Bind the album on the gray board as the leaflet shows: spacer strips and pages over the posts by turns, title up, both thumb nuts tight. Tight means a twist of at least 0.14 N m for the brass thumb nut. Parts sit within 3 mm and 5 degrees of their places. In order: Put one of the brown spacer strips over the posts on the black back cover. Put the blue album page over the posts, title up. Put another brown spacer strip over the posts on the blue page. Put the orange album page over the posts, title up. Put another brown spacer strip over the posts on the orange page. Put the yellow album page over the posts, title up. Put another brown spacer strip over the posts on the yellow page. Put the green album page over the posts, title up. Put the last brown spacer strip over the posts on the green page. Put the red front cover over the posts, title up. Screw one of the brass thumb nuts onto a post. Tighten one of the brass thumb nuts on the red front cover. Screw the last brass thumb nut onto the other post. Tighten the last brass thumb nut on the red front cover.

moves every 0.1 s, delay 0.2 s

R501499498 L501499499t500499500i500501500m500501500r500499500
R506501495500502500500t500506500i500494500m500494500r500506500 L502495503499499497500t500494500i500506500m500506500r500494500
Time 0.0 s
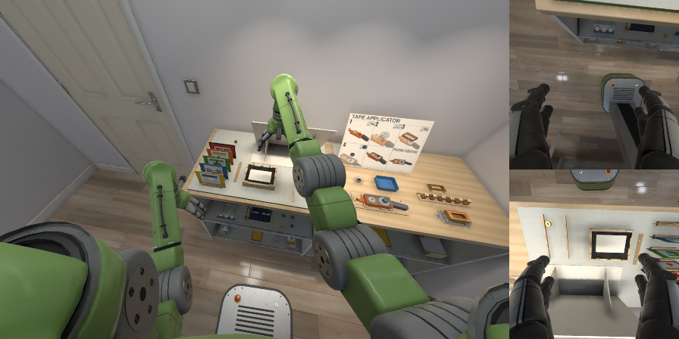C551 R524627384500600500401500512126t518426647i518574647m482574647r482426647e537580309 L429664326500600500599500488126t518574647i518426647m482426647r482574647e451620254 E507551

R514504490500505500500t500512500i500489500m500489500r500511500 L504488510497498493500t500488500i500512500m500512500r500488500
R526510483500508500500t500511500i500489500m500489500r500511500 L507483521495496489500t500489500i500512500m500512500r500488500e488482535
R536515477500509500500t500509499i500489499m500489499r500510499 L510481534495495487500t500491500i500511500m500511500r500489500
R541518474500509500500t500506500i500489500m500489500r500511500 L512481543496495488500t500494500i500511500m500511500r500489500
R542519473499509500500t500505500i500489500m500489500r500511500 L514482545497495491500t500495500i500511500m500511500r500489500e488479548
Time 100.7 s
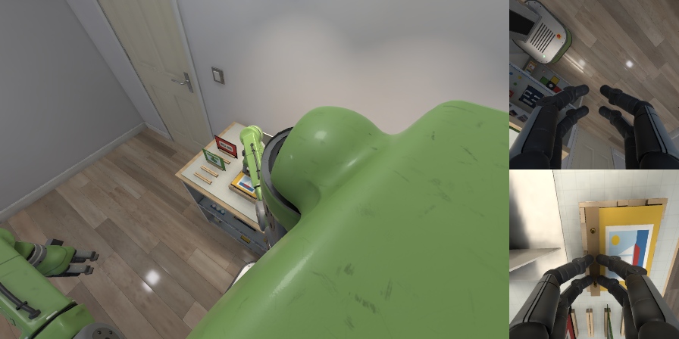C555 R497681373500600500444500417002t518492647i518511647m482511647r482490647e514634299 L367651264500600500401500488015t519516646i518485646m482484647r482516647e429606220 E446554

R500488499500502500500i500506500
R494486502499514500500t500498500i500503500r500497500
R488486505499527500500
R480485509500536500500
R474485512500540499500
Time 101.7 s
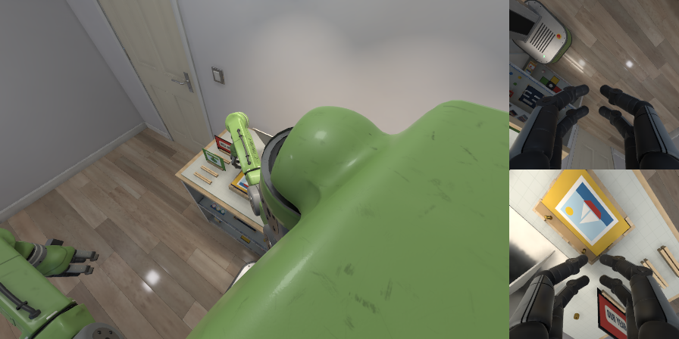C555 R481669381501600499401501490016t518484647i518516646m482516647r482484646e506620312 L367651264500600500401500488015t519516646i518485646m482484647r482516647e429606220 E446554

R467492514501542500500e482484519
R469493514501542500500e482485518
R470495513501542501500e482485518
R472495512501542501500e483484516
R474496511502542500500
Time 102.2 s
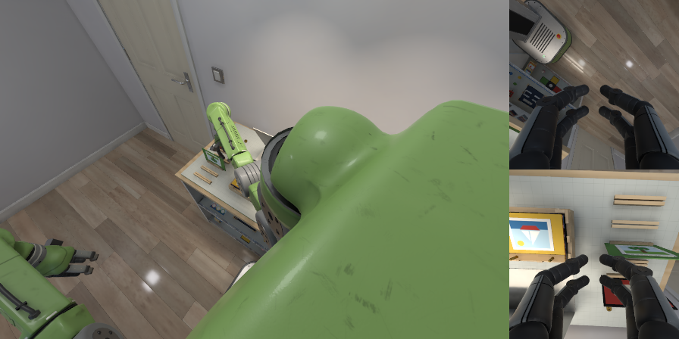C555 R463665389502600498422502562016t518484647i518516646m482516647r482484646e496610323 L368651264500600500401500488015t519516646i518485646m482484647r482516647e429606220 E446554

R476496510502543500500
R478497509501542501500
R481497508501542501500
R484498507501542500500
R486498505501540500500
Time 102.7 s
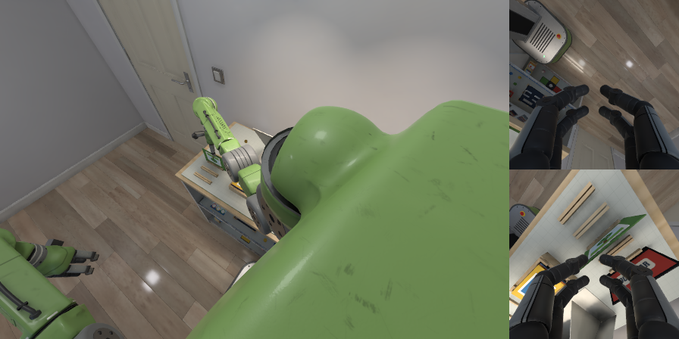C555 R450664395501600498487502599016t518484647i518516646m482516647r482484646e488601330 L368652264500600500401500488015t519516646i518485646m482484647r482516647e429606220 E446554

R489498503501536501500e492492506
R493498502502529501500e495499503
R496499501501521500500
R498499500501511500500
R500499499
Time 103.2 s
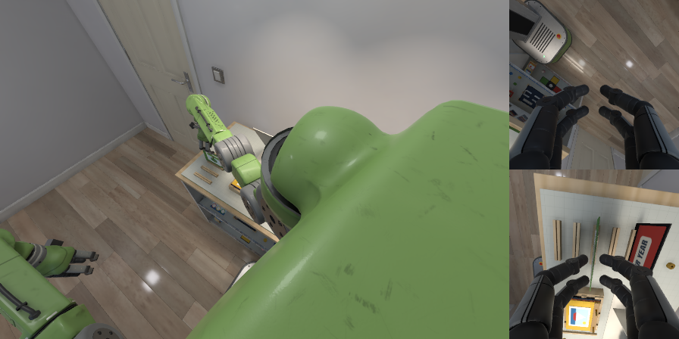C555 R444663398500600500549500587016t518484647i518516646m482516647r482484646e485596333 L368651264500600500401500488015t519516646i518485646m482484647r482516647e429606220 E446554

hold
R501498498500500500500
hold
hold
R500506498
R500514498500500501500
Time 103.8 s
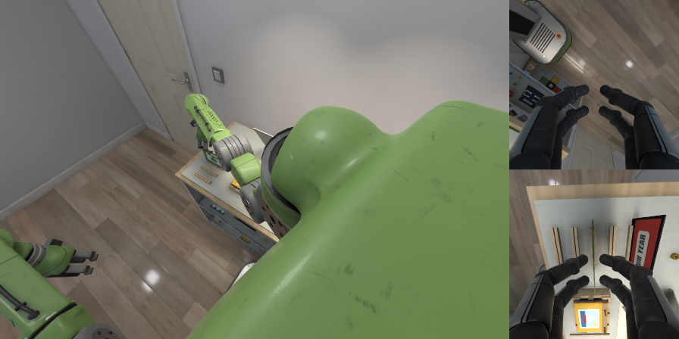C555 R443663398500600500555500584016t518484647i518516646m482516647r482484646e485596333 L368651264500600500401500488015t519516646i518485646m482484647r482516647e429606220 E446554

R500519498
R501518499
R501514499
R501508498
R500503498
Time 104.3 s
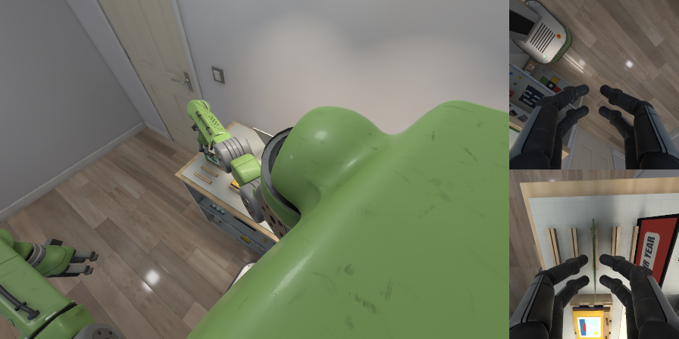C555 R443671398500600500554501584016t518484647i518516646m482516647r482484646e485600333 L368651264500600500401500488015t519516646i518485646m482484647r482516647e429606220 E446554

hold
hold
Rt500503500i500498500m500497500r500502500e500506499
Rt500505500i500495500m500495500r500505500
Rt500505500m500495500
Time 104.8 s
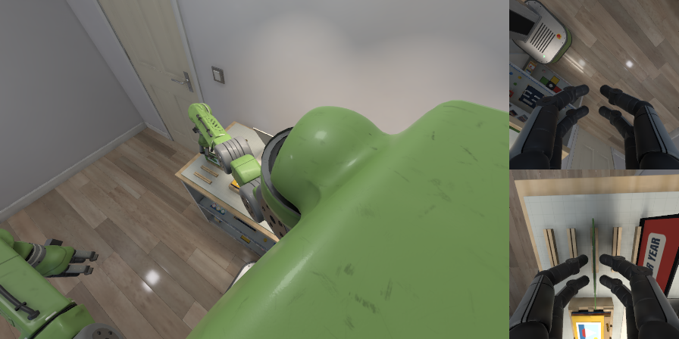C555 R443673398499600500555500584016t518484647i518516646m482516647r482484646e485601333 L368651264500600500401500488015t519516646i518485646m482484647r482516647e429606220 E446554

Rt500505500i500495500m500495500r500505500
Rt500505500i500495500m500495500r500505500
Rt500505500i500495500m500495500r500505500
Rt500501500i500495500m500497500r500505500
Rt500504498i500495498m500493497r500505498
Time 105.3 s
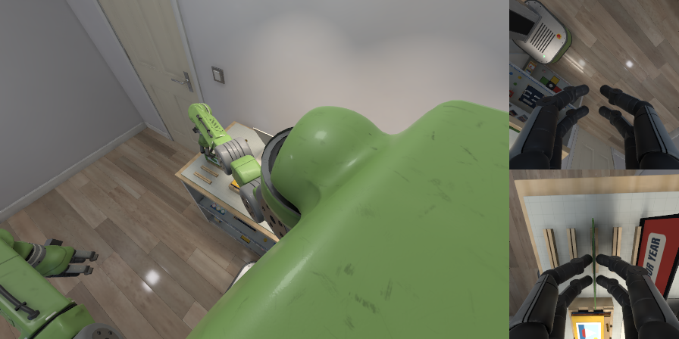C555 R443673398499600500555500584002t518492647i518509647m482509647r482491647e485601333 L368651264500600500401500488015t519516646i518485646m482484647r482516647e429606220 E446554

Rt500512494i500483491m500481490r500517491
Rt500520489i500473483m500471483r500527483
Rt500522487i500471481m500469480r500530481
R501498499t500519489i500473484m500472483r500527483
R501494498i500474484
R500488498t500520489i500473484m500472483r500528483
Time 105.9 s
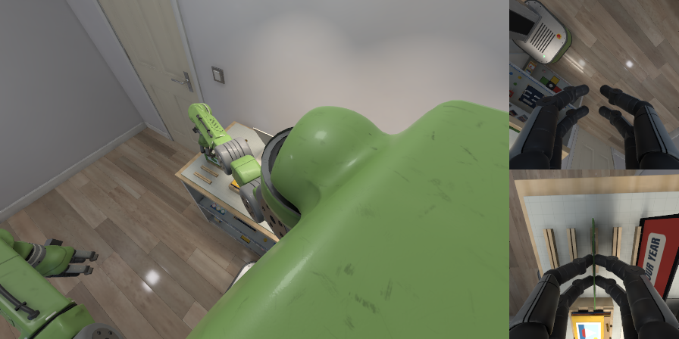C555 R443673398499600500554500584000t518494646i518506646m482506646r482494646e485601333 L368651264500600500401500488015t519516646i518485646m482484647r482516647e429606220 E446554

R500480498i500472483m500471482r500529482e500495500
R501475498500499500500e499493501
R502479497498493496500e494487506
R503486496495485492500e488483511
R503490494494480489500
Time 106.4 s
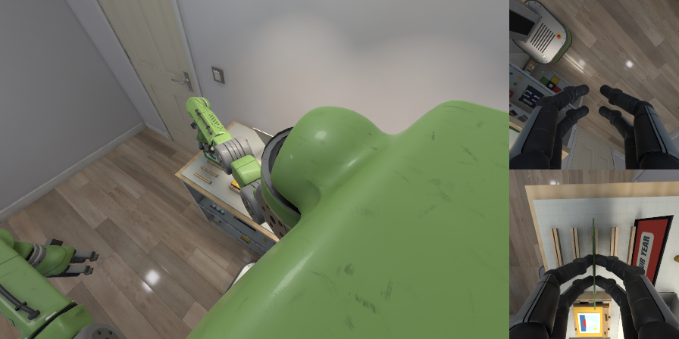C555 R443664398501600499551500586000t518494646i518506646m482506646r482494646e484598333 L368651264500600500401500488015t519516646i518485646m482484647r482516647e429606220 E446554

R504490493494478488500
R505489492495477487500
R506489491495477487500
R507489490495478487500
R508489489495478486500
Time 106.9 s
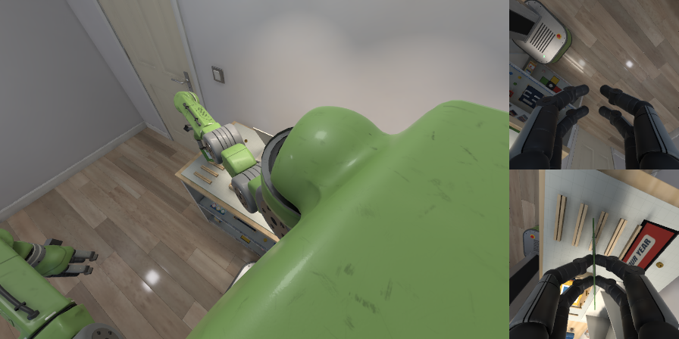C555 R446659395524597494514503599000t518494646i518506646m482506646r482494646e477590336 L368651264500600500401500488015t519516646i518485646m482484647r482516647e429606220 E446554

R509491487495478485500
R509492487496478485500
R510493486496478485500
R510493485496478484500
R512494484496479484500
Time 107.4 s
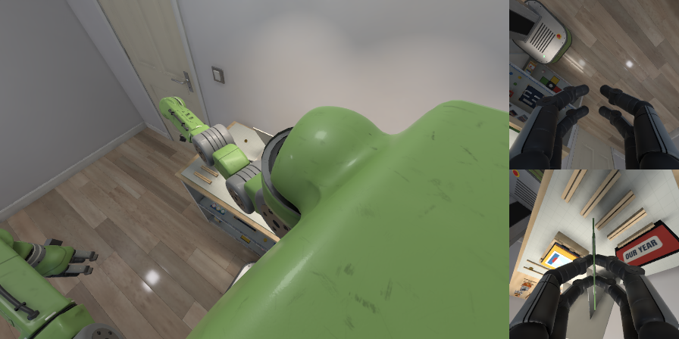C555 R451654390550587502475512596000t518494646i518506646m482506646r482494646e472590331 L368651264500600500401500488015t519516646i518485646m482484647r482516647e429606220 E446554

R513495484497479484500
R514496483497480483500
R514497481496480482500
R515499481496480482500
R516501480496481482500
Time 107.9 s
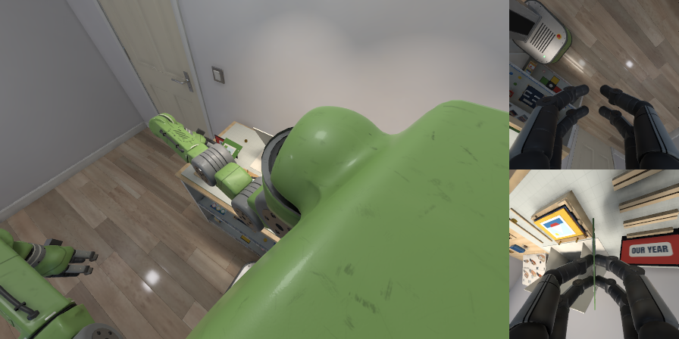C555 R458651382569569520447530579000t518494646i518506646m482506646r482494646e473600319 L368651264500600500401500488015t519516646i518485646m482484647r482516647e429606220 E446554

R518502479496481481500
R518504479496481481500e516523472
R519506478495482480500e519522472
R520507477495483480500e522522472
R521510477494483480500e525523472
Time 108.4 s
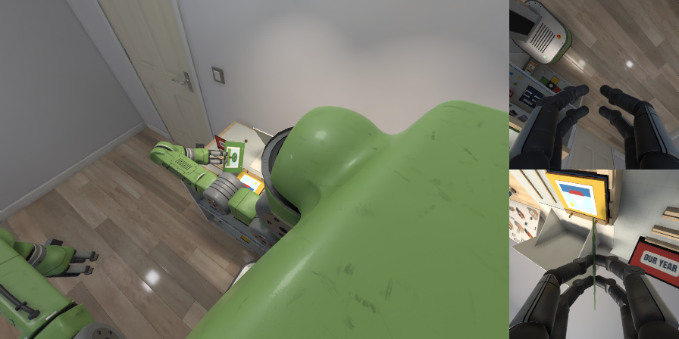C555 R467653373578547542437555554000t518494646i518506646m482506646r482494646e482614303 L368652264500600500401500488015t519516646i518485646m482484647r482516647e429606220 E446554

R520512477494483480500e527520473
R520514477494484480500e528517475
R520516477493484480500
R520517479492484480500
R519519480491485480500
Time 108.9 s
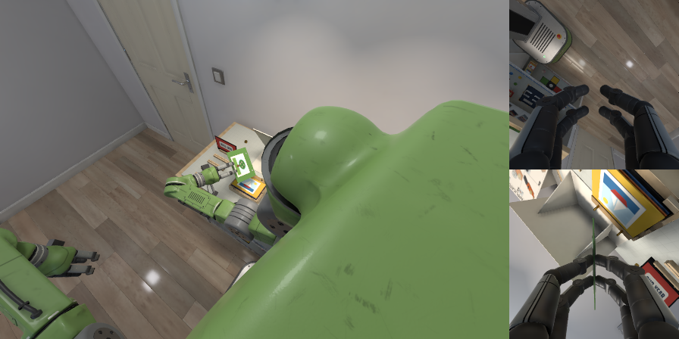C555 R477660361574525562449581528000t518494646i518506646m482506646r482494646e497625289 L368653264500600500401500488015t519516646i518485646m482484647r482516647e429607220 E446554

R518521481491485480500
R516523483490485480500
R514524485490486481500
R511522488491488483500
R508519492492491487500
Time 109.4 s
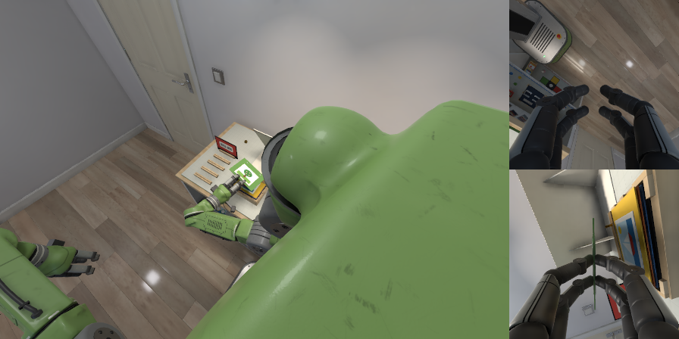C555 R485671353561513578478598501000t518494646i518506646m482506646r482494646e511629280 L367652264500600500401500488015t519516646i518485646m482484647r482516647e429607221 E446554

R505515495494493491500
R503508497496496495500
hold
hold
hold
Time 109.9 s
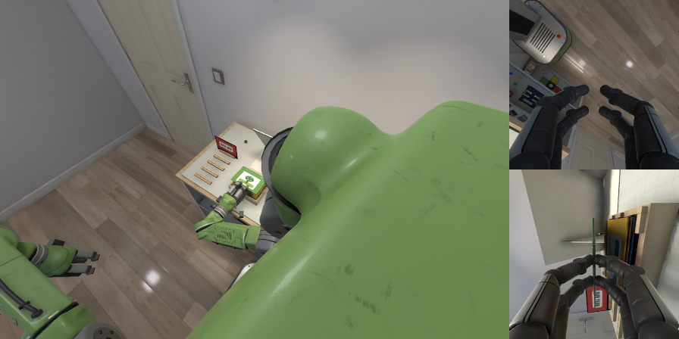C555 R487678350554512583493599490000t518494646i518506646m482506646r482494646e515630279 L367652264500600500401500488015t519516646i518485646m482484647r482516647e429607221 E446554

R501500501499500501500
R501501502497500501500
R501501501
R501502500
R501503499
R501503499
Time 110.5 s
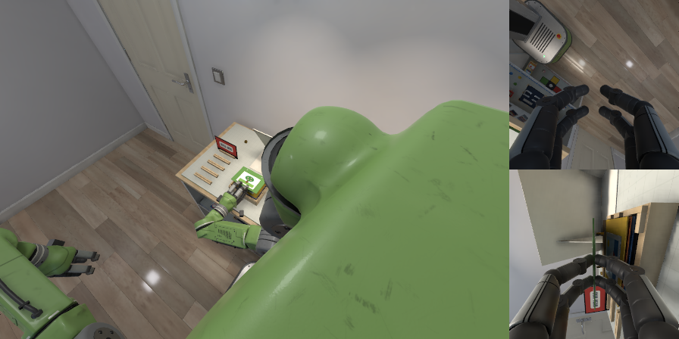C555 R487678351554515583493599487000t518494646i518506646m482506646r482494646e516629279 L367652264500600500401500488015t519516646i518485646m482484647r482516647e429607221 E446554

R500503499
R500503499
R501503500498500501500
R501502500497499502500
hold
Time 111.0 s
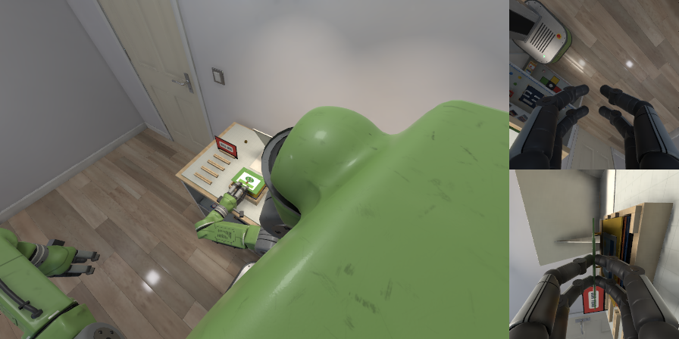C555 R487680351554515583493599487000t518494646i518506646m482506646r482494646e515630279 L367652264500600500401500488015t519516646i518485646m482484647r482516647e429607221 E446554

hold
hold
hold
R501500500
hold
R502500500
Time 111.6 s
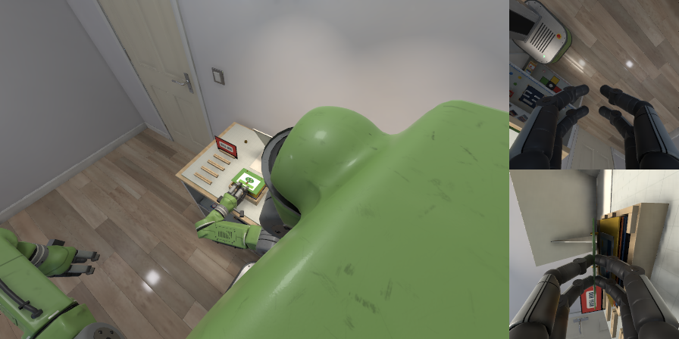C555 R487681351553518583491598485000t518495646i518506645m482506646r482494646e516629279 L367653264500600500401500488015t519516646i518485646m482484647r482516647e429607221 E446554

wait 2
R501499500t500515492i500478488m500478488r500522487
R501498500t500505498i500492497m500492497r500508497
R501497500t500499500i500501500m500501500r500499500
R501496500499500500500t500499500i500501500m500501500r500499500
R500498498496500503500t500498500i500502500m500502500r500499500
R498500495491500506500i500502500m500502500r500498500
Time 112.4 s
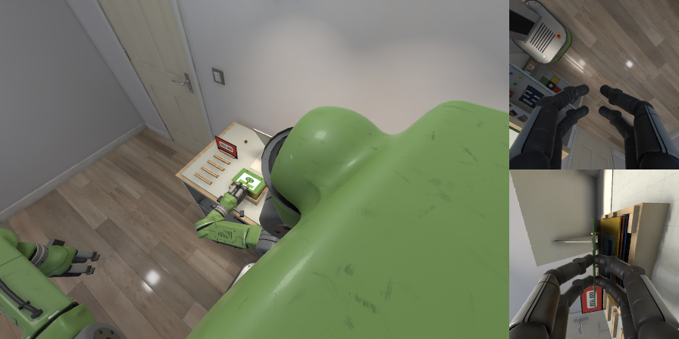C555 R487680351553518583491598485000t518493646i518508646m482508647r482492646e516629279 L367652264500600500401500488015t519516646i518485646m482484647r482516647e429607221 E446554

R496500492488500508500t500494500i500505500m500506500r500494500
R495500490487501509500t500494500i500506500m500506500r500494500
R493498488486501509500t500495500r500495500
R492495487486502510500t500497500r500497500
R495491493494511509500
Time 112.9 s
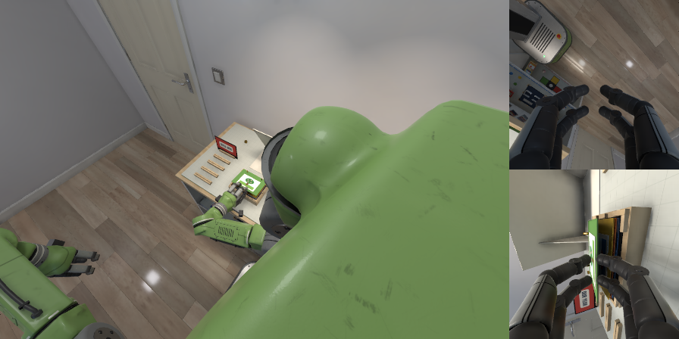C555 R484681347550539577479592467011t518487646i518513646m482514647r482487646e521625277 L367652264500600500401500488015t519516646i518485646m482484647r482516647e429607221 E446554

R500487502504522508500
R506477513511531507500
R512466521513534507500
R517458526513531507500
R521456528512527506500
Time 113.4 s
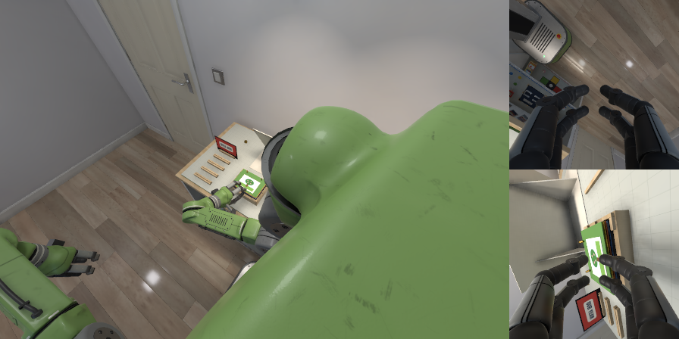C555 R485673348565548559455587480015t518485646i518515646m482515647r482485646e510622282 L367652264500600500401500488015t519516646i518485646m482484647r482516647e429607221 E446554

R524455528512522505500
R526455528511520504500
R526456527511518504500
R526457527511516504500e494492518
R528458526512515505500e496495518
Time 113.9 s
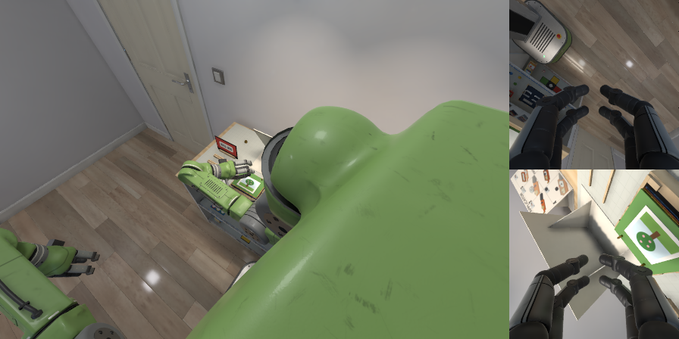C555 R496650362581546536445581520015t518485646i518515646m482515647r482485646e504615291 L367652264500600500401500488015t519516646i518485646m482484647r482516647e429607221 E446554

R530458525512515505500e497493519
R532459524512515506500e499490520
R534461523513515507500e500488521
R538465523514515509500e503488521
R540470522514516510500e505491524 Le499499501
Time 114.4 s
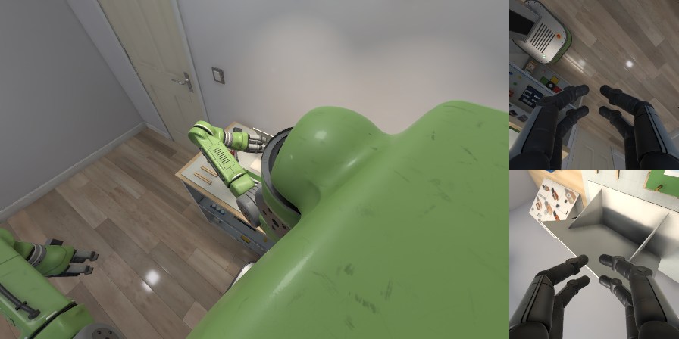C555 R512628375584549522447568551015t518485646i518515646m482515647r482485646e504609301 L368651264500600500401500488015t519516646i518485646m482484647r482516647e429606220 E446554

R543478520514517512500e508491523
R544487519515518514500e512490522
R545499518515519516500e516490520
R545510516514519517500e519493518
R544521515513519518500e521496517
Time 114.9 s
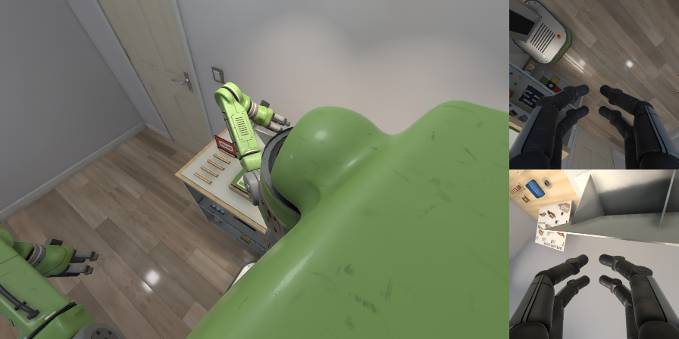C555 R533617387577563510457540581015t518484646i518515646m482515647r482485646e509603313 L368651264500600500401500488015t519516646i518485646m482484647r482516647e429605220 E446554

R542529515512519518500e523498516
R539536514511520518500e523499516
R535540514510519518500e524500515
R532543514508519517500e524502516
R529545514507519517500e524503518 Le499500501
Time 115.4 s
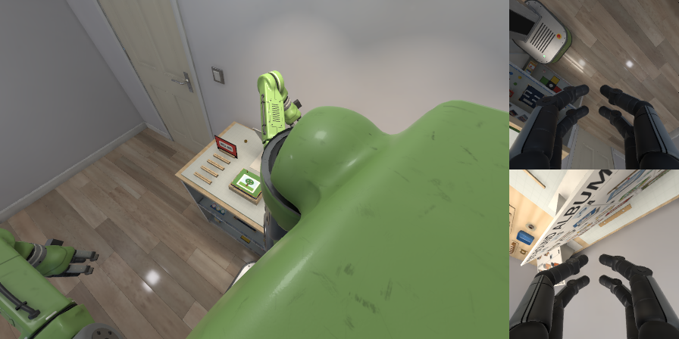C555 R555631395555584500483511598015t518484646i518515646m482515647r482485646e521602322 L367651264500600500401500488015t519516646i518485646m482484647r482516647e429606220 E446554

R527546514507519516500
R525547514507519516500
R523549513506520516500
R521550512505521516500
R518548511505522515500
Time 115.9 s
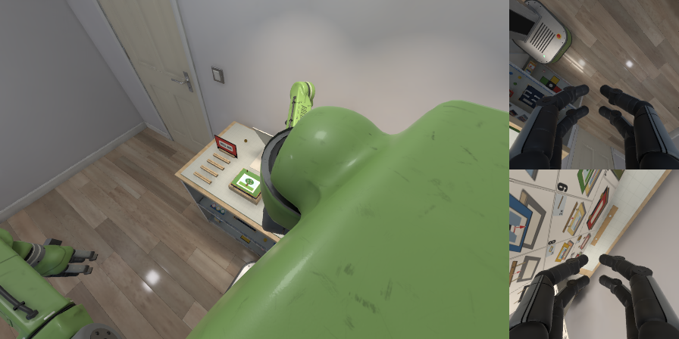C555 R569655403527596495518500598015t518484646i518515646m482515647r482485646e535601332 L367650264500600500401500488015t519516646i518485646m482484647r482516647e428605220 E446554

R514545510505522514500
R509537507504519512500
R504527503503515509500
R501515500502509505500
hold
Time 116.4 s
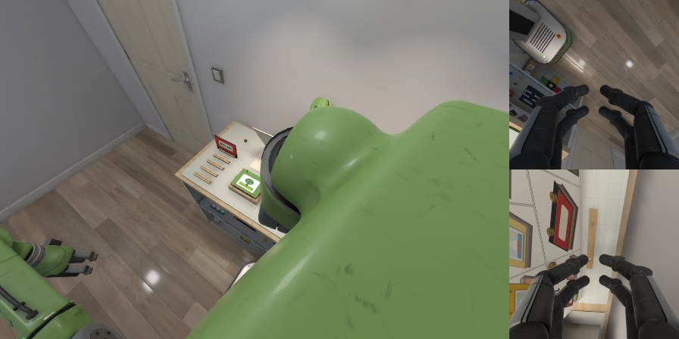C555 R576678408501600496553503585015t518484646i518515646m482515647r482485646e547598341 L367650264500600500401500488015t519516646i518485646m482484647r482516647e428605220 E446554

hold
hold
hold
hold
hold
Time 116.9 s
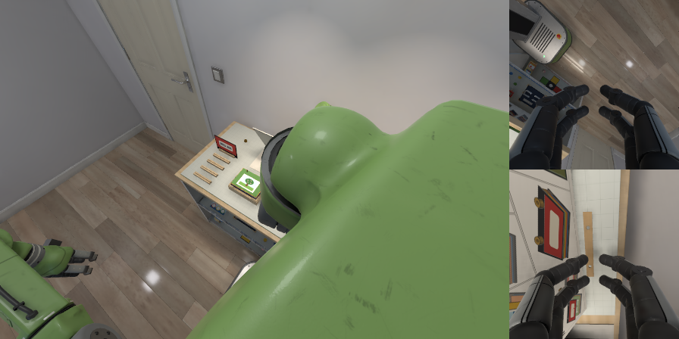C555 R576680409498600497557504582015t518484646i518515646m482515647r482485646e548598342 L367651264500600500401500488015t519516646i518485646m482484647r482516647e428605220 E446554

R500499498
hold
hold
R499498498
hold
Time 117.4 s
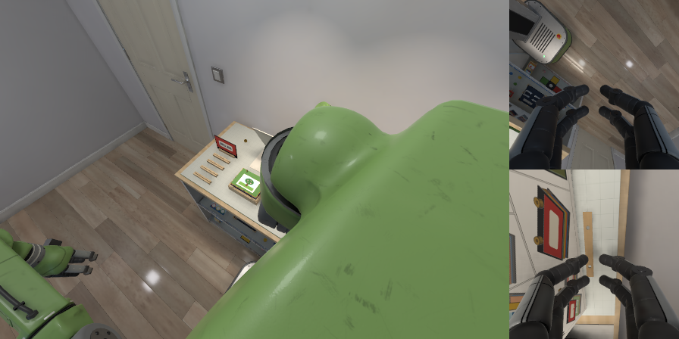C555 R576680409498600497557504582015t518484646i518515646m482515647r482485646e547598342 L367651264500600500401500488015t519516646i518485646m482484647r482516647e428605220 E446554

R499503497
R498511496499500501500
R497519495498500501500
R498523496498500501500
R498523495
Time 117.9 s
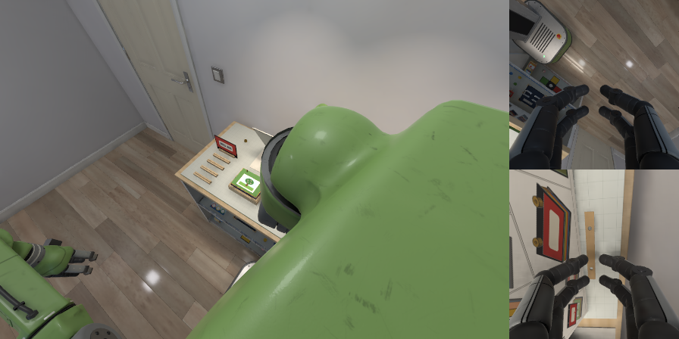C555 R575685408497600495557506582015t518484646i518515646m482515647r482485646e548599343 L367651264500600500401500488015t519516646i518485646m482484647r482516647e428605220 E446554

R498519496
R499515497500500500500
R499510498
R500506498
R500504498502500499500r500498501e497512494
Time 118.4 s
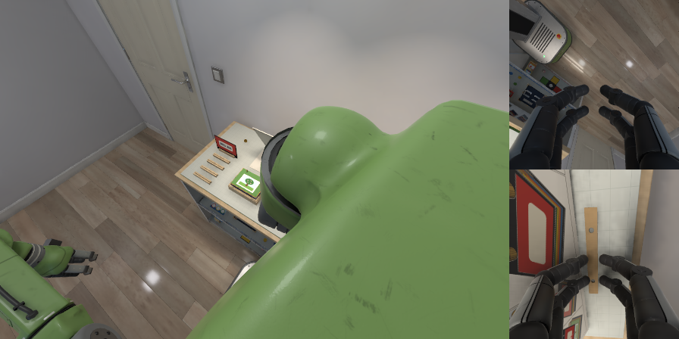C555 R574695407496600494557508582015t518484646i518515646m482515647r482486646e549600346 L367651264500600500401500488015t519516646i518485646m482484647r482516647e428605220 E446554

R501502500503500498500r500496501e495518490
R502502501504500498500r500496501
R504501503504500498500r500495501
R505502505503501498500
R505502505i500496500m500495500r500503501
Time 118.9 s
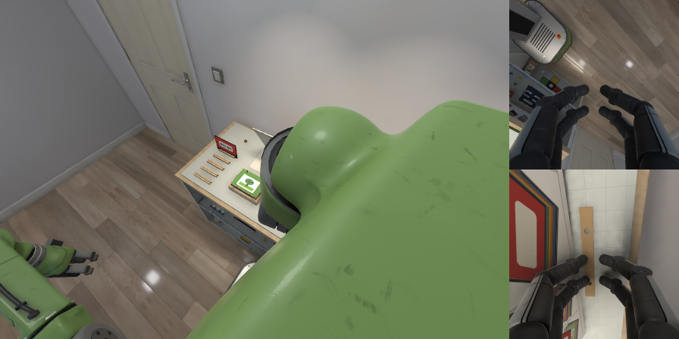C555 R575696409499600498557503582016t519483647i518515646m482515647r482484646e548605344 L367651264500600500401500488015t519516646i518485646m482484647r482516647e428605220 E446554

R503502503501500499500t500501500
Rm500495500
R500503499i500496500m500495500r500505500
Ri500496500m500495500r500505500
Ri500496500m500495500r500505500
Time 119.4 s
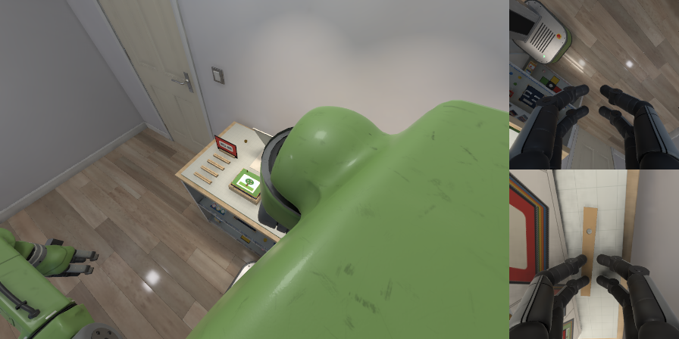C555 R577696410501600499557501582013t519483647i518511646m482510647r482485646e549602346 L367651264500600500401500488015t519516646i518485646m482484647r482516647e429605221 E446554

Ri500496500
Ri500496501m500497500r500504501
Rr500504501
Ri500497500r500504501
Rr500505500
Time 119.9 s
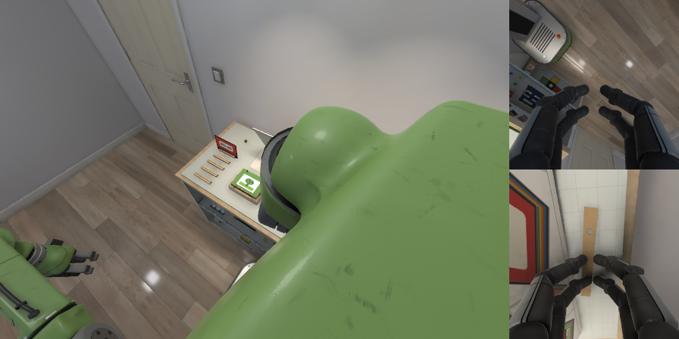C555 R577696411501600499557501582007t519483647i518506647m482505647r482489646e549602346 L367651264500600500401500488015t519516646i518485646m482484647r482516647e429605221 E446554

Rr500505500
Rt500502499i500499499m500498499r500503500
Rt500505498i500494497m500493497r500505498
R500503499501500501500t500508497i500491496m500489495r500508496
Rt500507498r500507497
hold
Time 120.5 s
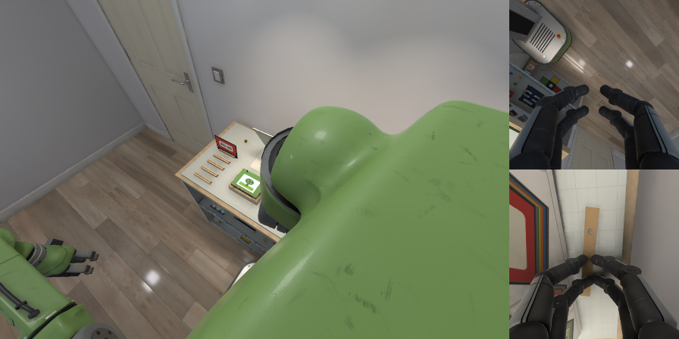C555 R577696411500600499557500582003t519484647i518503646m482504647r482492646e549602346 L367651264500600500401500488015t519516646i518485646m482484647r482516647e429605221 E446554

R500502498
hold
hold
hold
R500500499
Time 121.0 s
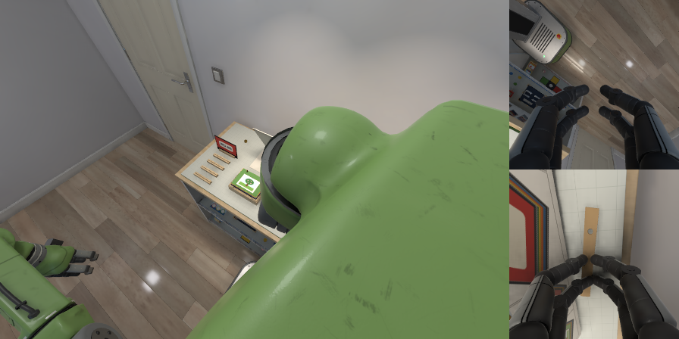C555 R577696410500600500557500582003t519484647i518503646m482504647r482492646e549603346 L367651264500600500401500488015t519516646i518485646m482484647r482516647e428605221 E446554

R501499500501500499500
R502498501502500499500
R502498501502500499500m500491496
Rt500505498i500497498m500496497r500504498
Rt500499500i500509501m500505499r500498500
Rt500498501i500515502m500511500r500493501
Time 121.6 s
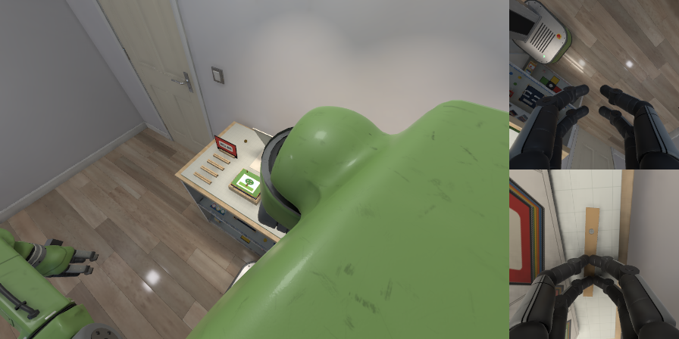C555 R577696411501600501557498582000t519487646i518500645m482504647r482492646e548605344 L367651264500600500401500488015t519516646i518485646m482484647r482516647e428605220 E446554

Rt500497501r500493501
Ri500509501m500508501
Rr500496500
hold
hold
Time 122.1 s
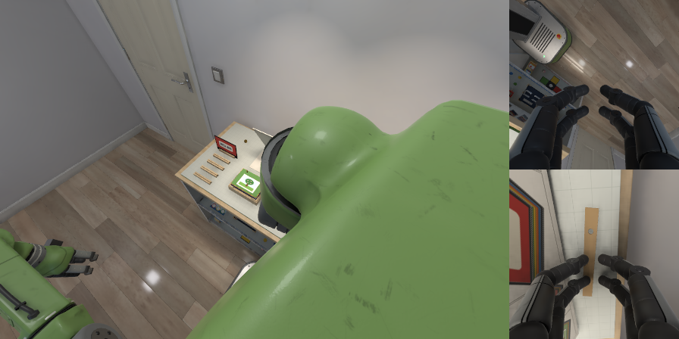C555 R577696411501600501557498582015t519484647i518515647m482515647r482485646e548605344 L367651264500600500401500488015t519516646i518485646m482484647r482516647e428605220 E446554

hold
R500497498
R499494496r500498501
R498491495499500501500r500500501
R497491494498500501500r500501500
R498490496
